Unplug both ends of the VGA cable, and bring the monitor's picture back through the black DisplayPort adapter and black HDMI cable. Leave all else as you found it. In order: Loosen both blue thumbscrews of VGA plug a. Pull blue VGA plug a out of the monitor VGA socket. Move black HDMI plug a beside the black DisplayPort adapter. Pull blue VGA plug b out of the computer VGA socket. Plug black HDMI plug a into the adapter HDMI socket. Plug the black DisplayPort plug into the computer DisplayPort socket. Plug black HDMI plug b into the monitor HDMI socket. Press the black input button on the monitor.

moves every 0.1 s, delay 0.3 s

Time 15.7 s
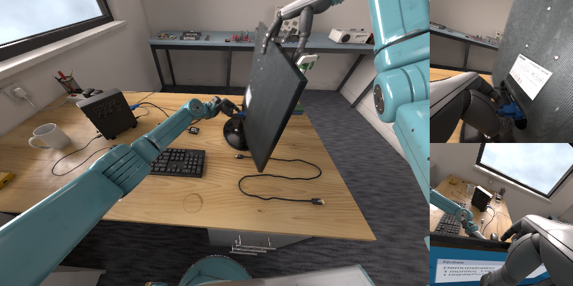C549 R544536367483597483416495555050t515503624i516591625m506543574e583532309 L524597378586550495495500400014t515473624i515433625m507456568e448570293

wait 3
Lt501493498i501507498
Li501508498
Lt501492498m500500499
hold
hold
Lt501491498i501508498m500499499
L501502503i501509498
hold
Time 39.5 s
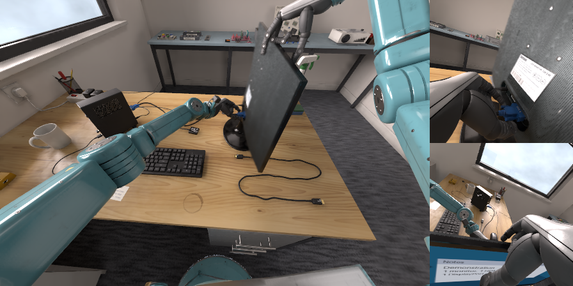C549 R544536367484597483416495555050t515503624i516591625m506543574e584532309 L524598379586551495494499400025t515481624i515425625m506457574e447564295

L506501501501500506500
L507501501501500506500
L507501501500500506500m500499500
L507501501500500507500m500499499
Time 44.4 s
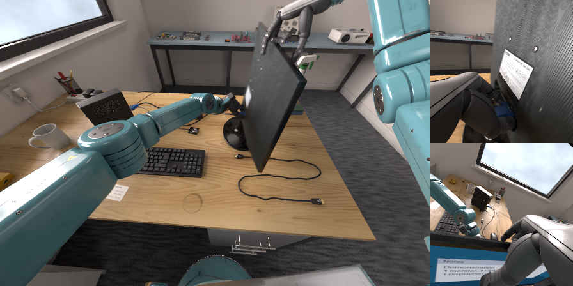C549 R544536367483597483416495554050t515503624i516591625m506544574e583532309 L528598378575566496494500400014t517474624i516433625m506455562e450557297

Rm500498501 L483502505
L481502506
L480502506
hold
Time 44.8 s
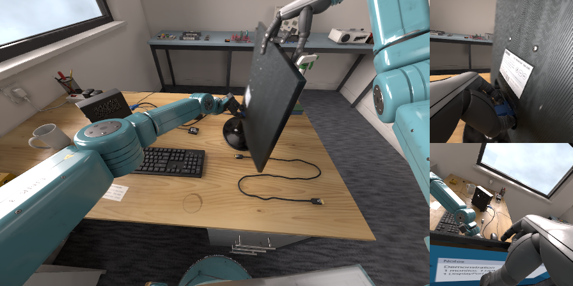C549 R544536367484597483416495554050t515503624i516591625m506544574e583532309 L528598378575566496494500400014t518472624i516431626m506455562e448556297

hold
hold
L482502510499497502500
L483502512499497503500
L487502512499497503500
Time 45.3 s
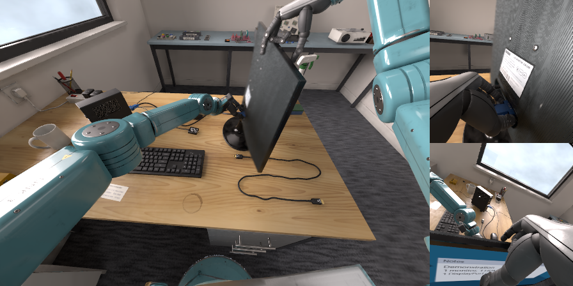C549 R544536367484597483416495554050t515503624i516591625m506543574e583532309 L528598377575566495493501400013t519471624i517430626m506455562e448556297

L489502511
L489502509
hold
Rm501498500
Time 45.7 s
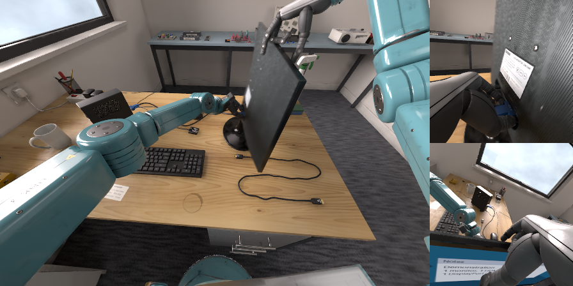C549 R544536367484597483416495554050t515503624i516591625m506543574e583532309 L528598379574567496494500400015t518474624i517434625m506455562e452556297

hold
L500502502500500500500
Rm500499500
hold
hold
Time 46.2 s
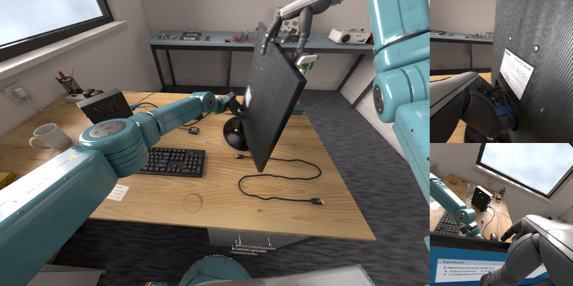C549 R544536367484597483416495554049t515503624i516591625m507543574e583532309 L529598379574567496494500400015t517475624i516434625m506455562e452556297

Rm500500501 L500501502500500500500
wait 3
Lt505460482i507539479
L496502504499499500500t502480494i503521493
Rm500500501 L490503507499498501500t500501500i500500501
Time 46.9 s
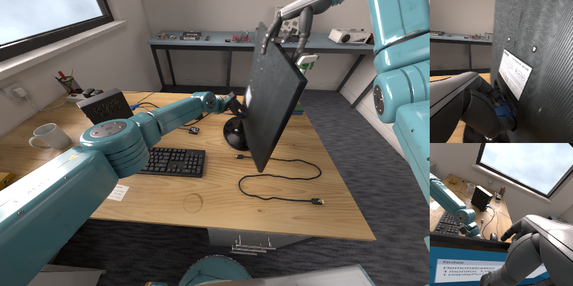C549 R544536367484597483416495555049t515503624i516591625m506543574e584532309 L529598378574567496494500400015t516474624i515434625m506455562e452556297

L488503508i500499500
L489503508500498501500t499500500i500498500
Lt499499499i500497499
Rm499500501 Lt499500499i500496500
Lt498504499i499493500m500501505
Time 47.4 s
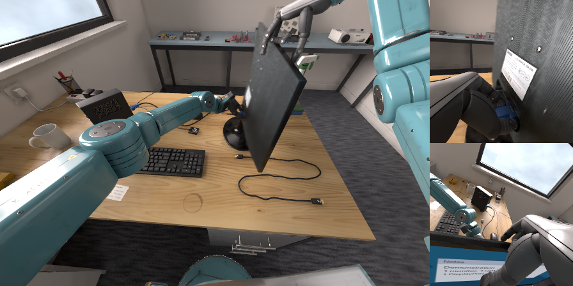C549 R544536367484597483416495555050t515503624i516591625m506544574e584532309 L526598380573568496495500400020t517479624i516433625m506455562e451556297

Lt498503500m500502507
Rm500499501 Lt498501500m500502508
Lt499499500i500499500m500500506
L500502501500500499500t500498500m500499504
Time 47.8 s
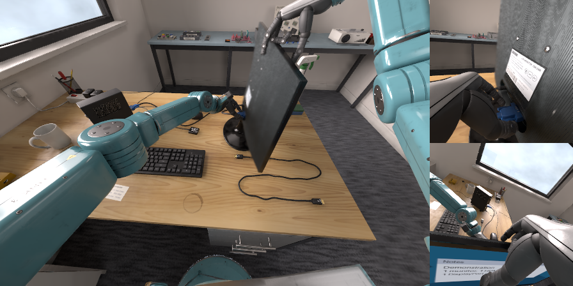C549 R544536367483597483416495555050t515503624i516591625m506544574e584532309 L526598380573568497496500400026t516483624i515427625m506456565e451556297

L498502501500500498500m500499503
Rm501499502 L496502502499500496500
L494502502499500494500
L493503502499500494500
